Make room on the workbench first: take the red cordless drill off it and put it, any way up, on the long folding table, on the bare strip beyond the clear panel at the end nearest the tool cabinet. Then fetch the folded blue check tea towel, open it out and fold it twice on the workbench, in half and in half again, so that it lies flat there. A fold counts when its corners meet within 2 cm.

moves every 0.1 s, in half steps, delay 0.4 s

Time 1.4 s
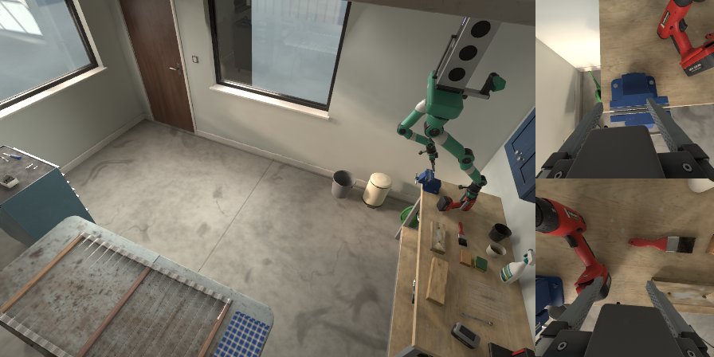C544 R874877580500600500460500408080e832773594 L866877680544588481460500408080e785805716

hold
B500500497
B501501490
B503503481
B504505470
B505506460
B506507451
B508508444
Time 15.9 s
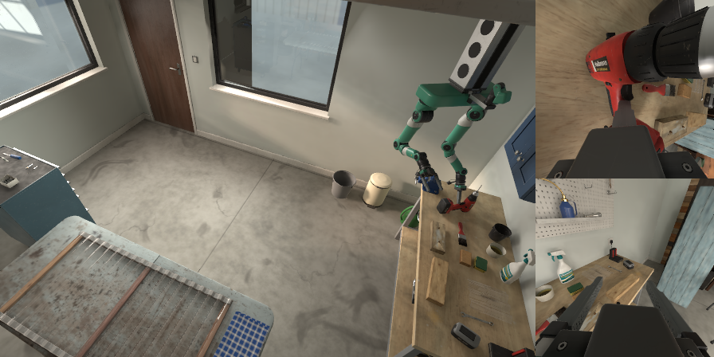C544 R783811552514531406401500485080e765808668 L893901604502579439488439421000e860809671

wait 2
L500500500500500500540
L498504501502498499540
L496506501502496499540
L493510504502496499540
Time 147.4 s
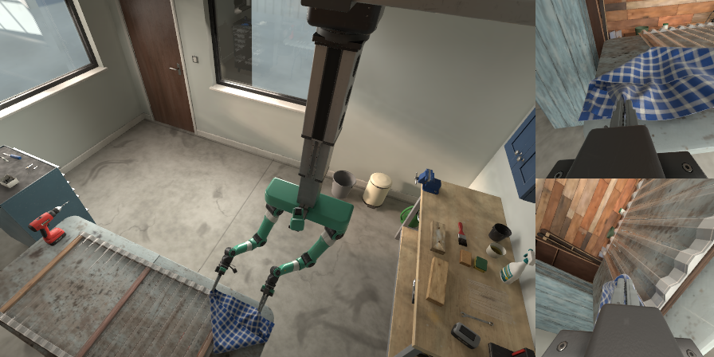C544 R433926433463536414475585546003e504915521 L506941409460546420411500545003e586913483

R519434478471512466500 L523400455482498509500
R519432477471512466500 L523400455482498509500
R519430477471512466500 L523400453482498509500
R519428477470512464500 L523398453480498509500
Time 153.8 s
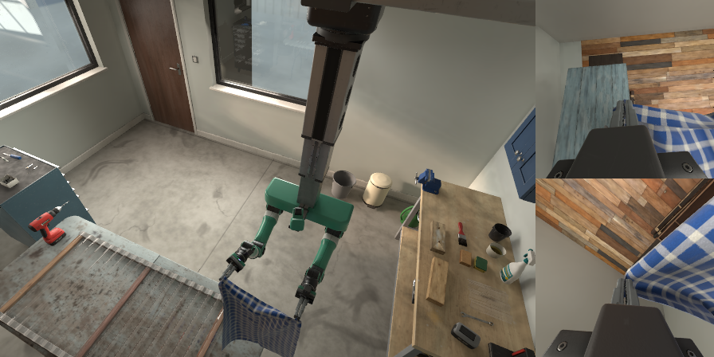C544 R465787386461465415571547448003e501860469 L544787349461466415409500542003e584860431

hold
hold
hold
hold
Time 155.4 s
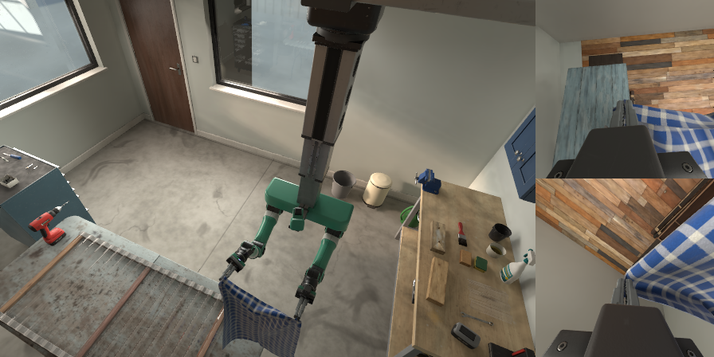C544 R465787386461465415571547448003e501860469 L544787349461466415409500542003e584860431

hold
hold
hold
R500496500 L500496500
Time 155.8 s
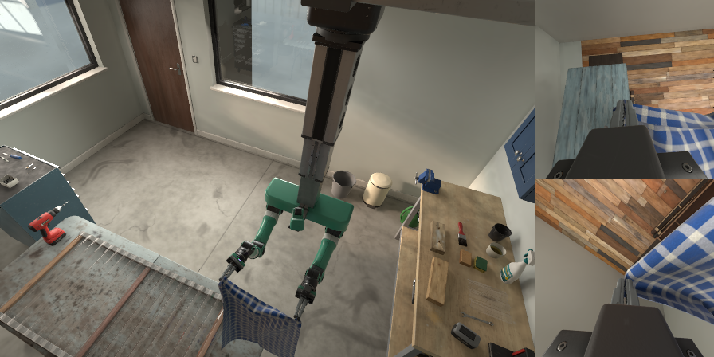C544 R465787386461465415571547448003e501860469 L544787349461466415409500542003e584860431

R500488500e500486500 L500488500e500488500
R500474500e500474500 L500476500e500476500
R500460500e500458500 L500460500e500462500
R500448500e500448500 L500448500e500450500
R500436500e499434498 L500436500e499436498
R500430500e499430498 L500432500e499432498
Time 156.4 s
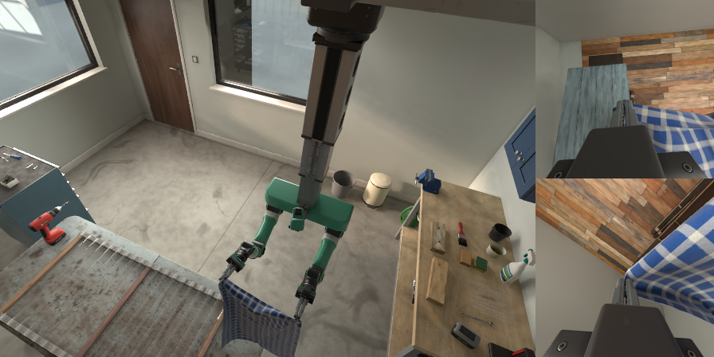C544 R465787386461465415571547448003e501860469 L544787349461466415409500542003e584859431

R500432500e499432498 L500432500e499432498
R500438500e499436498 L500438500e500438500
R500442500e500440500 L500440500e500440500
R500440500e500438500 L500440500e500440500
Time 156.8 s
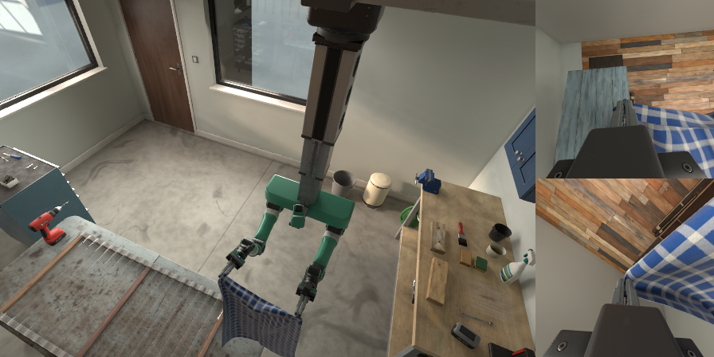C544 R465779386461465415571547448003e501852469 L544779349461466415409500542003e583852430

R500440500e500438500 L500440500e500440500
R500440500e500440500 L500440500e500440500
R500440500e500438500 L500440500e500440500
R500440500e500438500 L500440500e500440500
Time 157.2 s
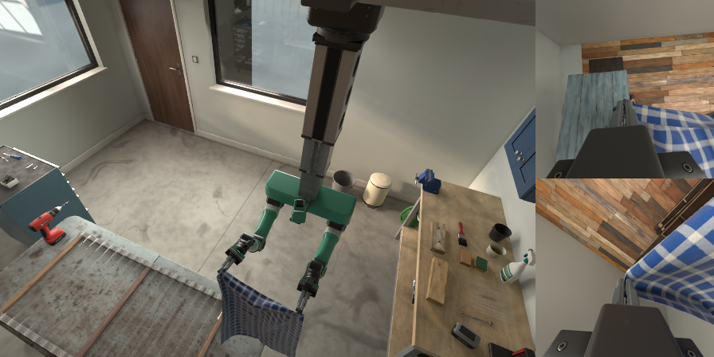C544 R465767386461466415571547448003e501839469 L544767349461466415409500542003e583838430

R500440500e500438500 L500440500e500440500
R500438500e500438500 L500440500e500440500
R500438500e500438500 L500438500e500438500
R500440500e500438500 L500440500e500440500
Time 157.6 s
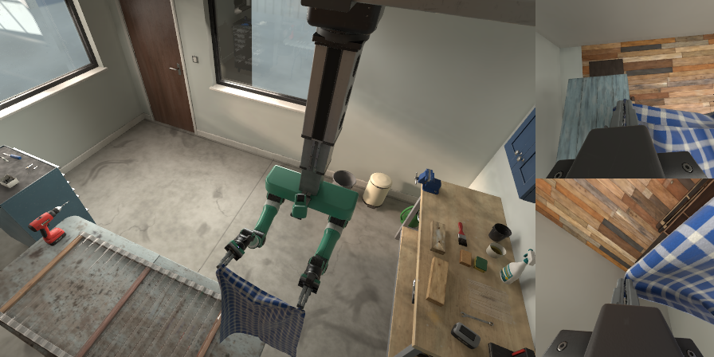C544 R465757386461465415571547448003e501829469 L544757349461466415409500542003e583828430

R500446500e500444500 L500446500e500446500
R500458500e501456502 L500458500e501456502
R500472500 L500472500
hold
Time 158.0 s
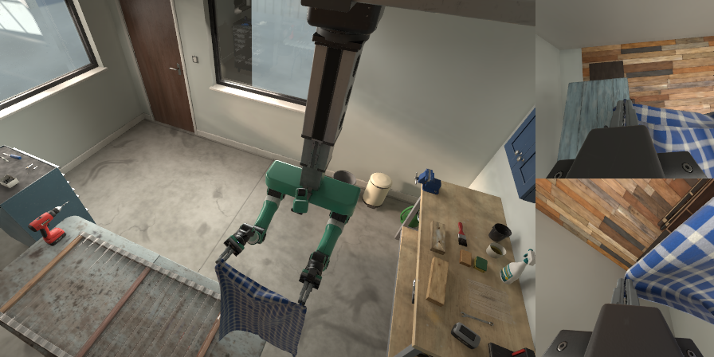C544 R465748386461465415571547448003e501821469 L544748349461466415409500542003e583821430

hold
hold
hold
hold
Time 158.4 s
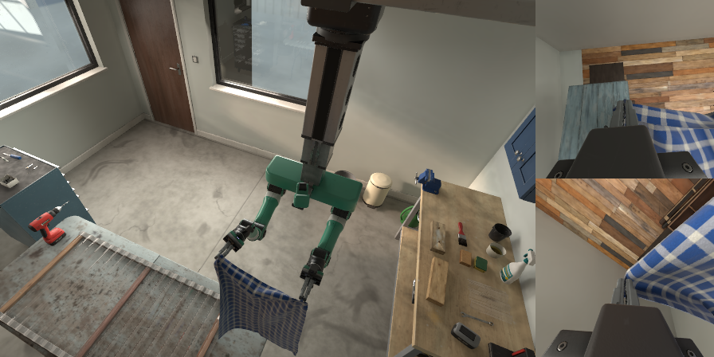C544 R465740386461465415571547448003e501813469 L544740349461466415409500542003e584813431

B499502503
B497506508
B493512515
B490517522
B487523529
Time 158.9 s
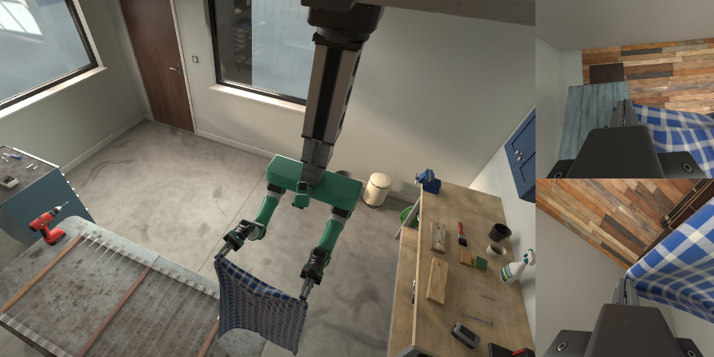C544 R465740386461465415571547448003e501813469 L544740349461466415409500542003e583813431

B484528536
B481532542
B478536548
B475541554
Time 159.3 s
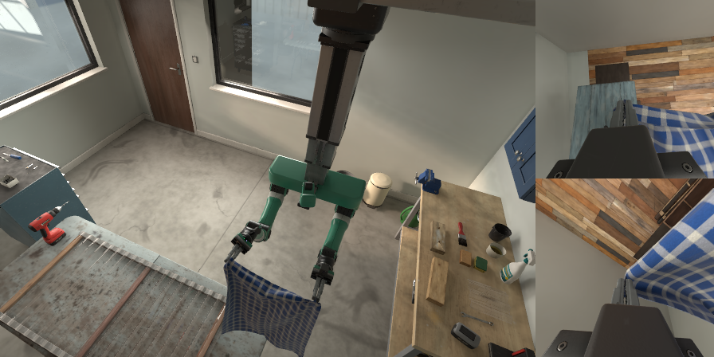C544 R480740380466465412574547453003e512813465 L562740349466466412407500536003e596813432

B472545560
B470549565
L500500500 B468552569
B465555573
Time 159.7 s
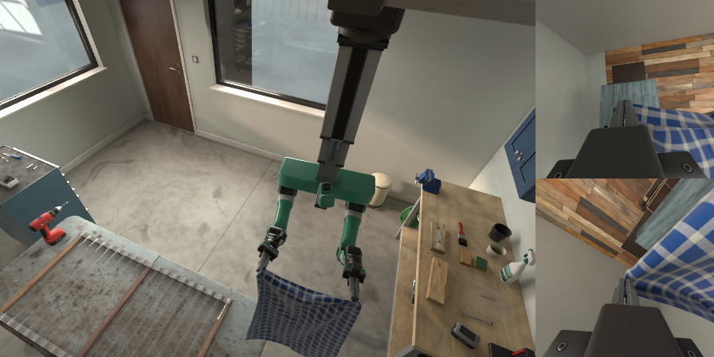C544 R511740372476465409579547461003e529813461 L596740350476466409403500526003e616813436

B463557577
B461559580
B460561583
B459563585
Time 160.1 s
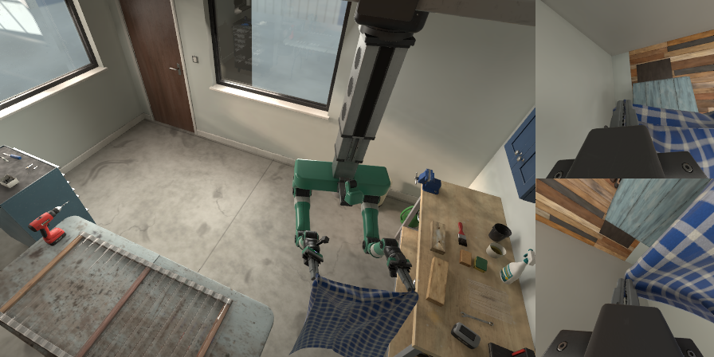C544 R572740366497465406586547479003e573813457 L659740363496466406400500504003e664813454

B459564586
B458564587
B458565587
B458565587
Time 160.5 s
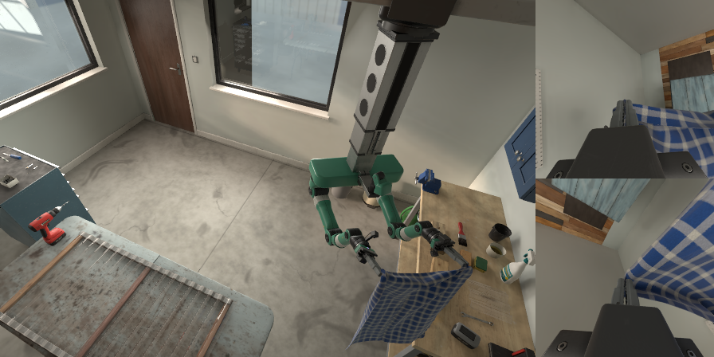C544 R629740374516465408588547497003e606813462 L715740389516466407401500483003e696813474

B458564586
B459563585
B460561583
B462559581
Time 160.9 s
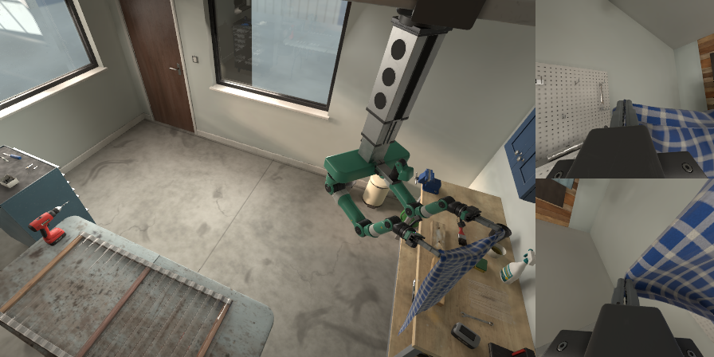C544 R702740402541465416585547522003e661813483 L781740441541466415410500456003e743813523

B463557577
B465555574
B467552570
B470549565
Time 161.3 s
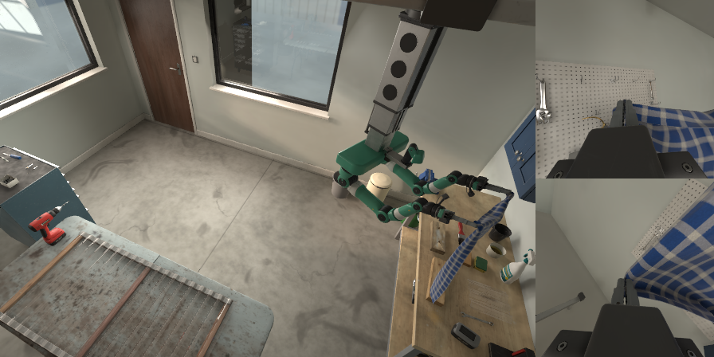C544 R750740437558465426579547540003e689813504 L819740491558466426421500438003e762813558

B472545560
B475541554
B478537549
B481533543
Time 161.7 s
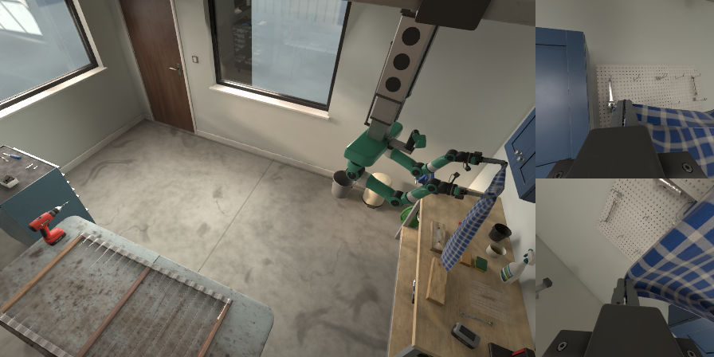C544 R790740480572465440569547556003e716813533 L845740548572466440436500423003e775813602

B484528537
B487523530
B490517523
B493512516
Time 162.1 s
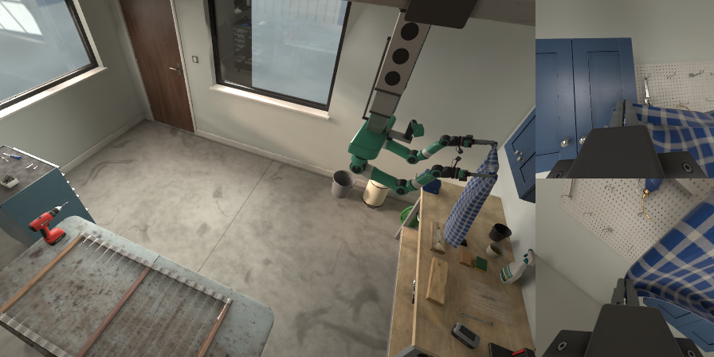C544 R812740517581465452559547565003e732813559 L856740592581466452449500414003e780813636

B496507508
B501503503
B511501500
B524502499
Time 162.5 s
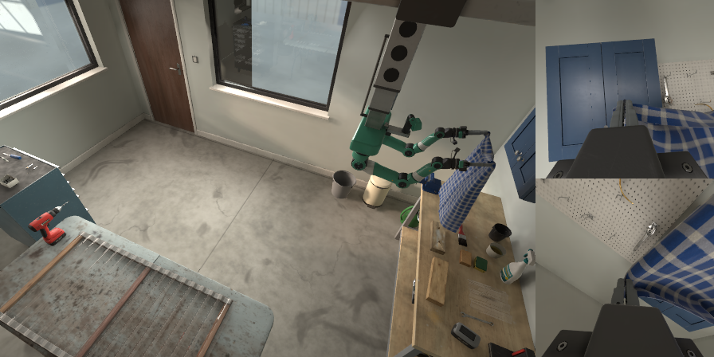C544 R822740537584465459554547570003e739813575 L860740616584466459456500410003e779813656

B537504499
B548505500
B557505500
B563506499
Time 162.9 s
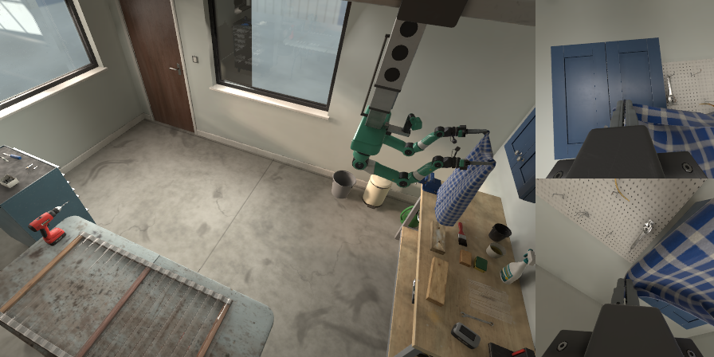C544 R825740539585466460553547571003e741813577 L862740618585466459457500410003e780813659

B566506499
B566507499
B562506499
B556506499
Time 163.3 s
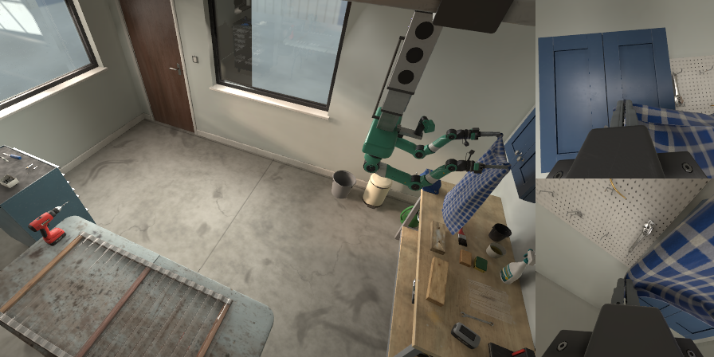C544 R847740530585465460553547570003e765813568 L885740609585466459457500410003e804813650

B548505500
B538504500
B525502500
B512501500
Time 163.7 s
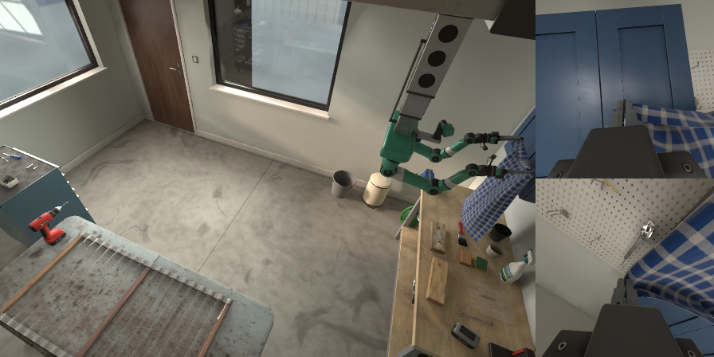C544 R869740522585465459553547570003e784813561 L907740600585466459456500410003e824813643

hold
hold
hold
hold
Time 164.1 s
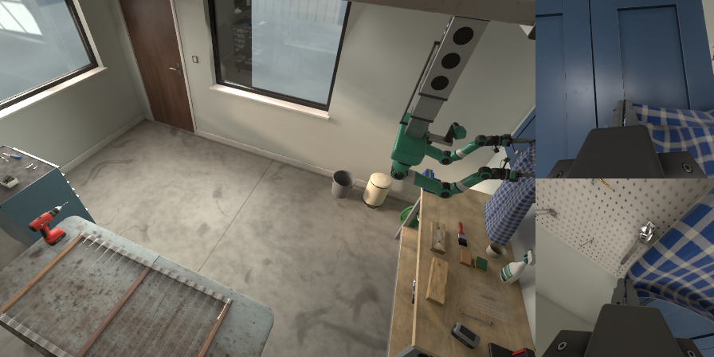C544 R883740517584465459553547570003e800813555 L921740595585466459456500410003e839813637

hold
hold
hold
hold
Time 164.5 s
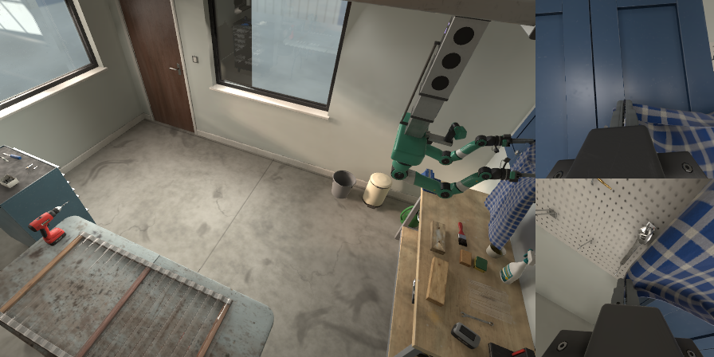C544 R883740517585465459553547570003e800813555 L920740595585466459456500410003e840813637

hold
hold
hold
hold
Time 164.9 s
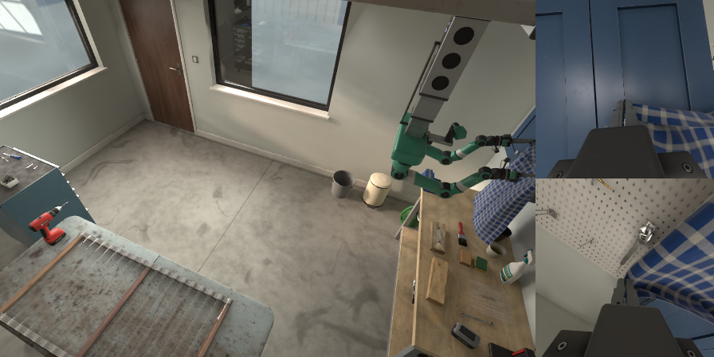C544 R883740517585465459553547570003e800813555 L921740595585466459456500410003e840813637

hold
hold
hold
hold
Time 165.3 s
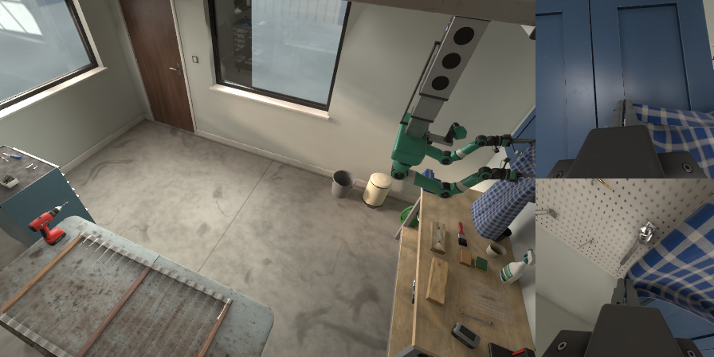C544 R883740517585465459553547570003e800813555 L921740595585466459456500410003e840813637

R511516501501498504500 L506516507501498502500
R523532502504496509500 L514532513501496504500
R534548506505494513500 L520548520503494505500
R539554506508494514500 L523554523504494507500
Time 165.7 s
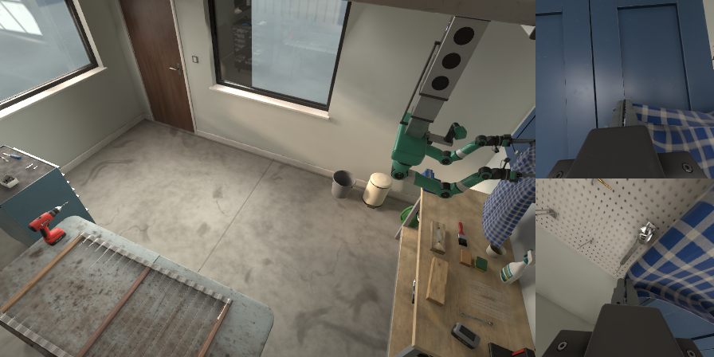C544 R883740517585465459553547570003e800813555 L921740595585466459456500410003e840813637

R539558506506494515500 L523556525504492507500
R539558506508492514500 L525558525504492507500
R533558508506492515500 L521558524502492506500
R525556510505494513500 L513558526502494506500
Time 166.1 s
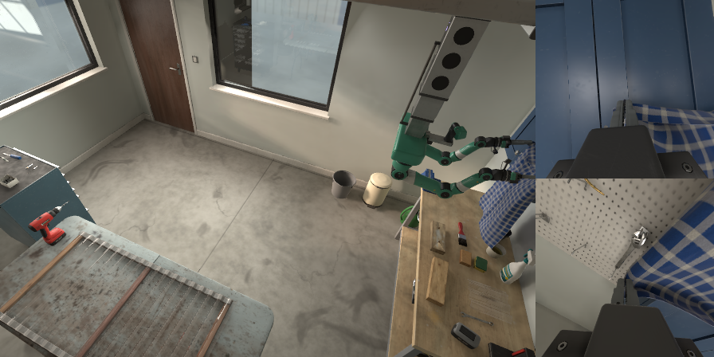C544 R887746517587471461548548573003e800813555 L923746598586468461459500409003e840816638

R504552514504496507500 L494550526501496502500
R482544517500498500500 L478544526499498498500
R464536520498498494500 L465536524498498494500
R454530522496500491500 L456530522498500492500
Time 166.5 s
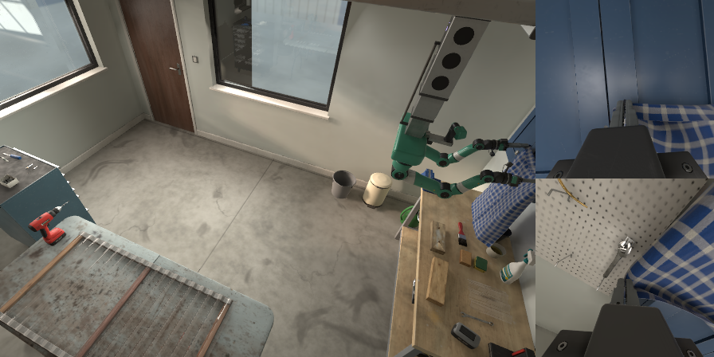C544 R892754518591479463542549576003e800814556 L926754601589472464462500407003e840820640

R452526523496500491500 L454526520496500493500
R450524521495502489500 L452526521496500493500
R450524521495502489500 L454526520496500493500
R450526521497502488500 L454526520498502492500
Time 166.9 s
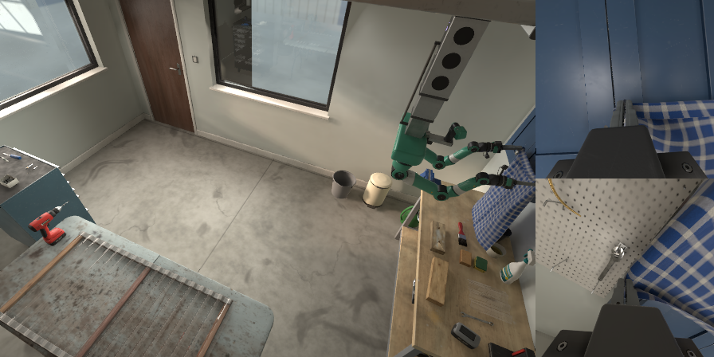C544 R889762522591479464541549577003e798824557 L922762606589470465463500407003e836831643

R450526521497502490500 L454526520498502492500
R450528523497502490500 L454526522498502494500
R446532524496502493500 L452532523498502494500
R442538525496502493500 L450536523
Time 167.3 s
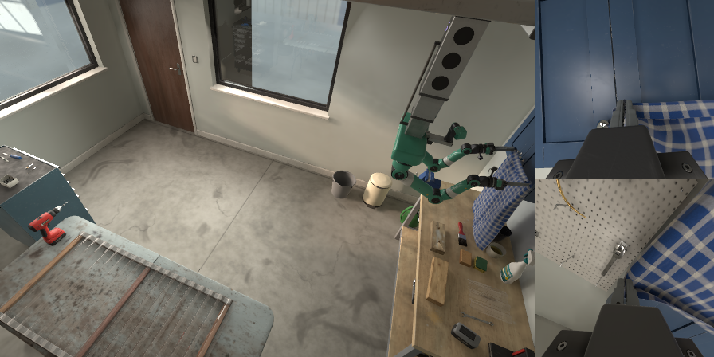C544 R880766525589472464545548575003e794834559 L914766609587466465463500407003e832840645

R437544527496502493500 L446542524499502498500
R435548527498502494500 L444546525498502499500
R433552530499502496500 L442552525498504501500
R433556530 L441558526
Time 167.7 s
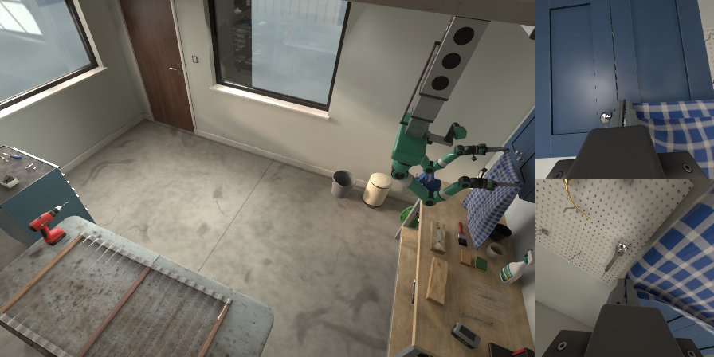C544 R873771529588468464548548574003e790841562 L907771612586463464462500408003e828845647

R429566531501502502500 L435566527
R426572532501502504500 L429574531
R424580532502502506500 L426580532502500501500
R426584532500502506500 L426584534
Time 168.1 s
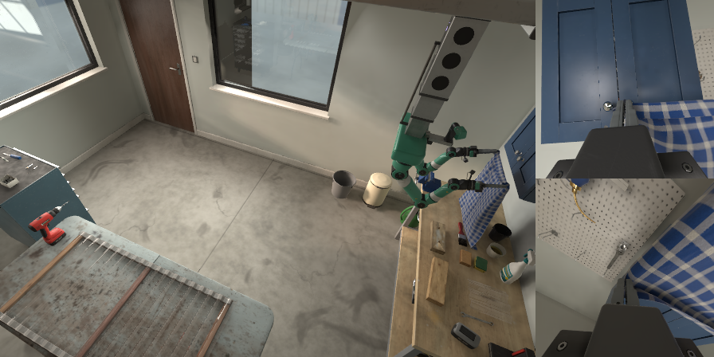C544 R862779533586465463550547573003e782852565 L898778617585463463461500408003e821854651

R427590531495502505500 L426588532
R427594531491504506500 L427594531
R429600531487506507500 L427600531501500502500
R431604530484506508500 L431604530
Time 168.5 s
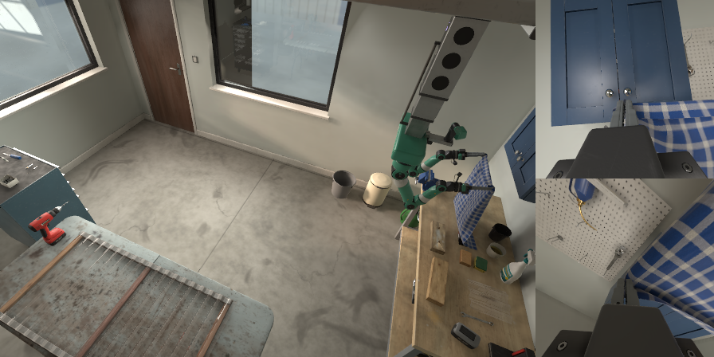C544 R849792539587468462549548572003e766865572 L885792622585464463460500408003e804867659

R437610529485506512500 L437610529502500506500
R441614526488504516500 L441614526504500509500
R448620524491504523500 L448620524506500517500
R454624520497502530500 L454624520510500524500
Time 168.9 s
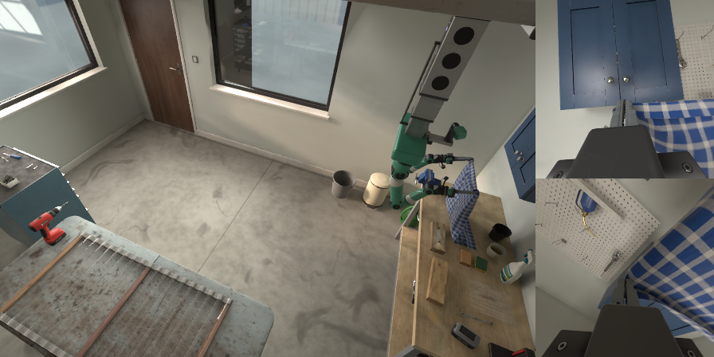C544 R837808544587469462549554568003e744873579 L873808627586465463460500408003e782874669

R461628518501502537500 L461626516514500531500
R467628515506502540500 L467628515515500535500
R470626512509502543500 L471626514516500539500
R474622511511502543500 L474622513516500539500
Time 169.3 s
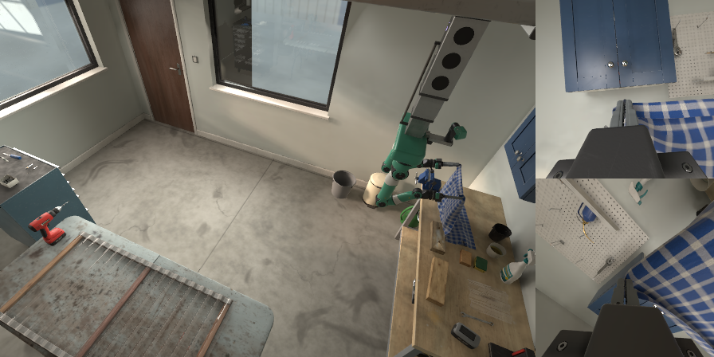C544 R828828548589477461544563564003e722874586 L864828631588473462460500408003e761873680

R478612510511500541500 L478612510516500539500
R482604509512500538500 L481604507518500539500
R483594506513500536500 L485594506518500539500
R487586505513500534500 L487586505518500539500
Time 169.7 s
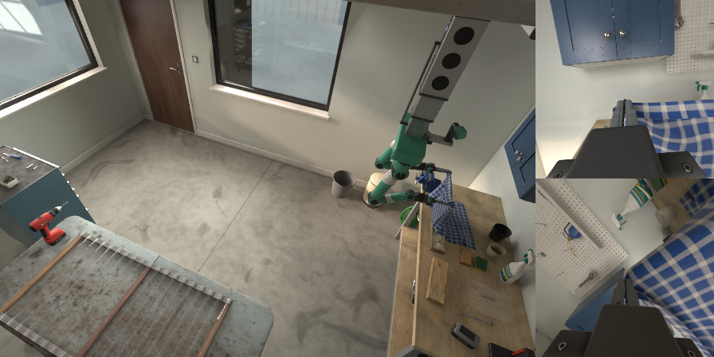C544 R823846550592496460532569565003e713872588 L859846634591492460460500408003e752870685

R489582505512500532500 L489582505516500537500
R491576504512500530500 L491576504515500535500
R491566504511500526500 L491566504512500532500
R493550504509500520500 L492550502511500526500
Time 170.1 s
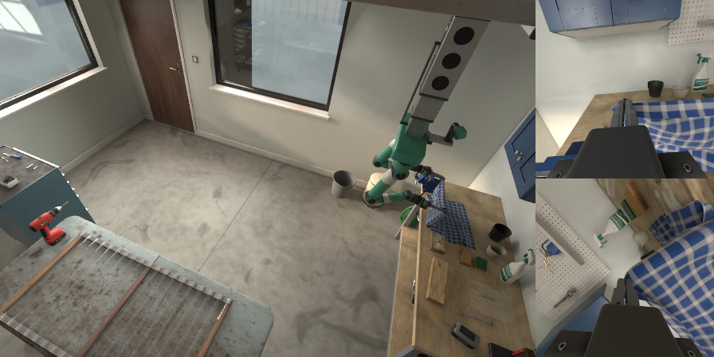C544 R820864552590520461515569571003e708871588 L856864635590518461460500408003e748868687

R494532502 L494530502
R498516501504500507500 L498514501
hold
hold
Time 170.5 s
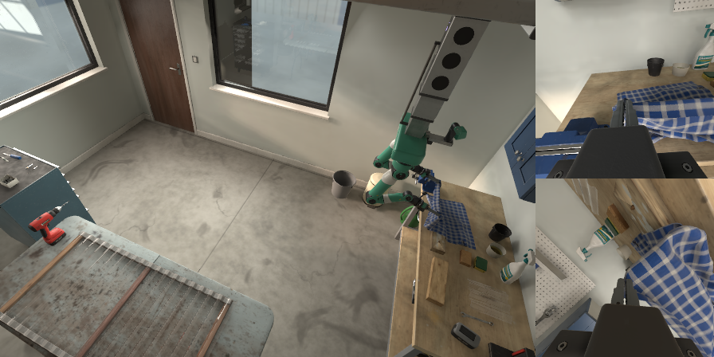C544 R818876552585536462505566575003e708871588 L854876636585537463460500408003e750869686

hold
hold
L500500500
B499500500
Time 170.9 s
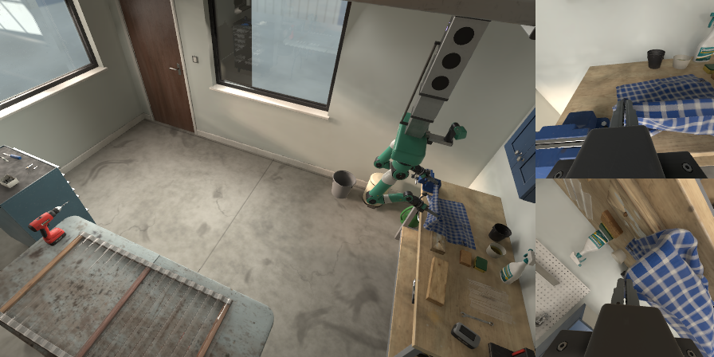C544 R818878553584539463503565576003e709871588 L854877636584540463460500408003e751870686

B492500500
B480499500
B466499500
B453498500
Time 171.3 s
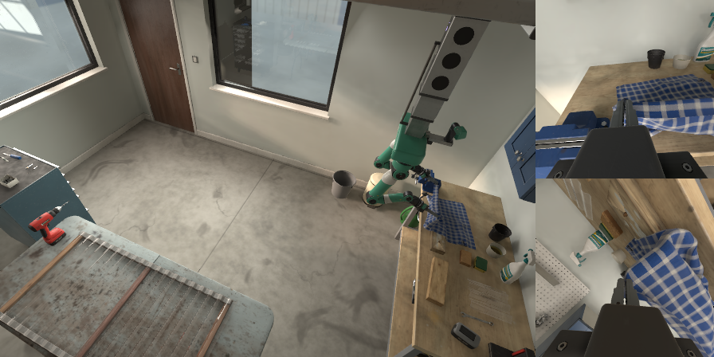C544 R818878553584539463503565576003e709871588 L854877636584540463460500408003e751870686

B443498499
B437498499
B436498499
B438497500
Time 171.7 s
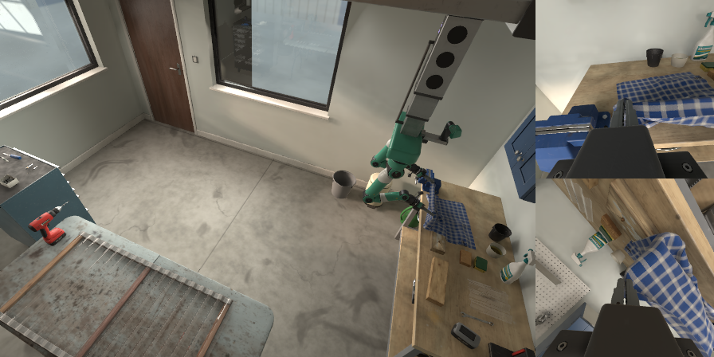C544 R809878556584539463503565576003e703871591 L846877639584540463460500408003e744870689

B443497500
B451498500
B463499499
B477500500
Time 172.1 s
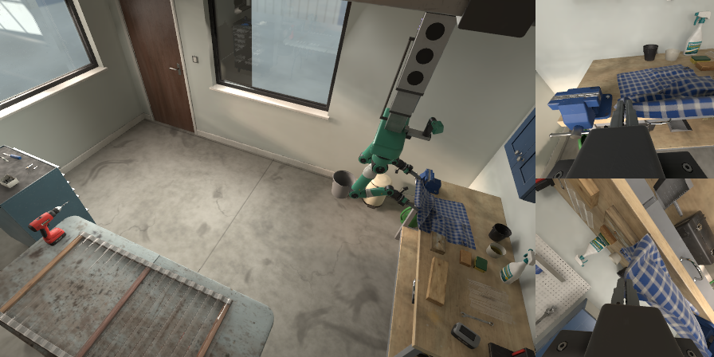C544 R782878568584539463503565576003e674871604 L819877651584541463460500409003e716870701

hold
hold
hold
hold
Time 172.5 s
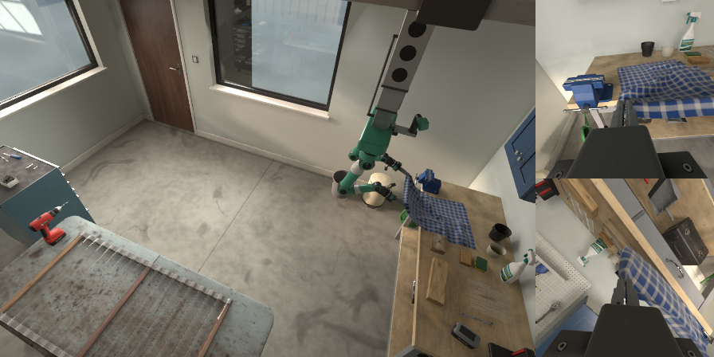C544 R767878575584539463503565576003e660871610 L804878658584541463460500409003e702870707

hold
hold
hold
hold
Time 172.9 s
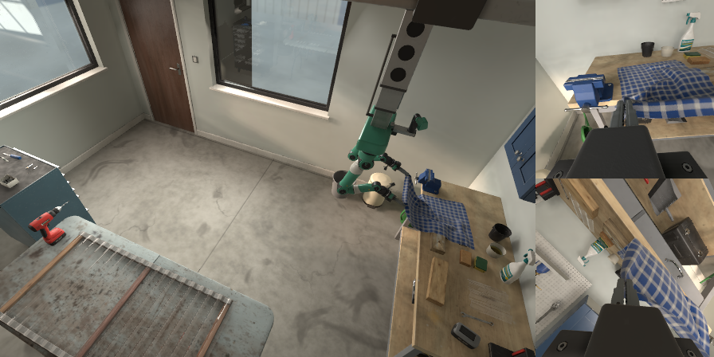C544 R767878575584539463503565576003e659871611 L804877658584540463460500409003e700870708

hold
hold
hold
hold
hold
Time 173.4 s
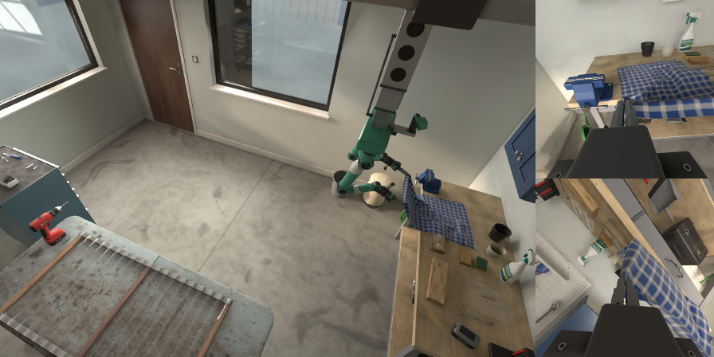C544 R767878575584539463503565576003e659871611 L804877658584540463460500409003e700870708

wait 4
B505500501
B515501502
B528501503
B540502505
B550502507
B559503508
B564503508
B567503508
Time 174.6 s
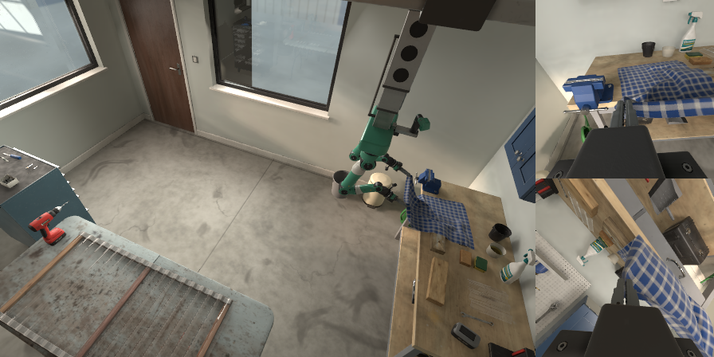C544 R772878573584539463503565576003e664871608 L808878656584541464460500408003e705870706

B566503509
B563503509
B557502508
B549502506
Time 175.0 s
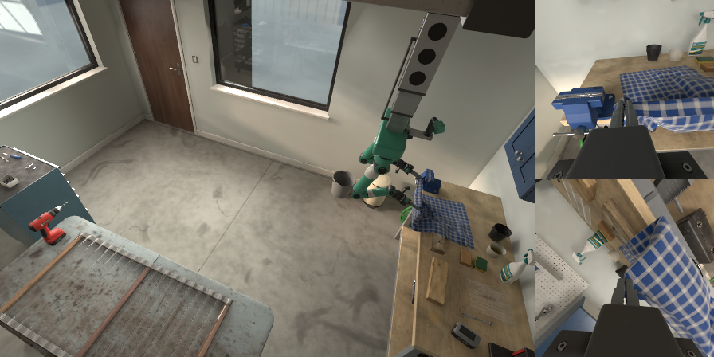C544 R796878565585539465501565576003e686871598 L830877649585540465462500407003e725870697

B538501505
B526501503
B513501502
hold
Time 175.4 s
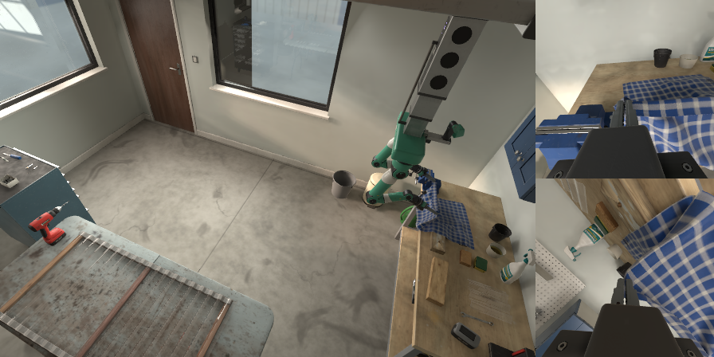C544 R825878556586539467499565576003e716871585 L857877641586540468465500406003e753870685

hold
hold
hold
hold
